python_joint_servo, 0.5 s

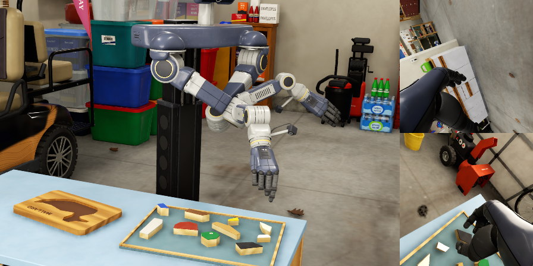R joints -40 60 72 77 -57 -61 5, 626 -232 161, 3 3 -100, 84 -55 0, 16, tips 15 24 124, 15 68 125, 6 43 74, -10 40 66, -22 39 59. L joints -70 49 101 139 -48 -60 -92, 307 410 253, -18 84 -50, -96 -3 29, 96, tips 15 12 123, 21 -106 124, 4 -106 125, -13 -107 122, -28 -104 102. Torso joints 595. Base. Camera 1587 -1288 706, -75 61 -25, 63 78 3
right.servo_j([-0.695, 1.056, 1.253, 1.336, -0.997, -1.068, 0.081])
right.gripper.move(0.016)
right.move_thumb(0.015, 0.024, 0.124)
right.move_index(0.015, 0.068, 0.125)
right.move_middle(0.006, 0.043, 0.074)
right.move_ring(-0.010, 0.040, 0.066)
right.move_little(-0.022, 0.039, 0.059)
left.servo_j([-1.226, 0.851, 1.757, 2.430, -0.831, -1.042, -1.607])
left.gripper.move(0.096)
left.move_thumb(0.015, 0.012, 0.123)
left.move_index(0.021, -0.106, 0.124)
left.move_middle(0.004, -0.106, 0.125)
left.move_ring(-0.013, -0.107, 0.122)
left.move_little(-0.028, -0.104, 0.102)
torso.move(0.595)
base.move(0.000, 0.000, 0.000)

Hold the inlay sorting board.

right.servo_j([-0.720, 1.048, 1.295, 1.337, -1.038, -1.037, 0.080])
right.move_index(0.015, 0.069, 0.125)
right.move_middle(0.006, 0.044, 0.074)
right.move_little(-0.021, 0.039, 0.060)
left.servo_j([-1.227, 0.850, 1.759, 2.429, -0.831, -1.041, -1.606])
